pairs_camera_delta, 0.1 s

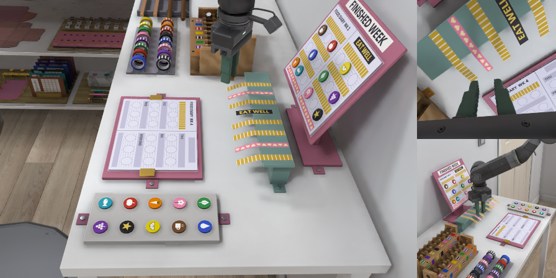R 46 -147 857, -5 75 66, -46 56 -68, 22. Camera 564, 5 -75 -66

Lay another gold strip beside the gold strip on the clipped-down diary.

position x=+16 y=-5 z=+11 rotation rx=+0.9 ry=-7.6 rz=-6.5
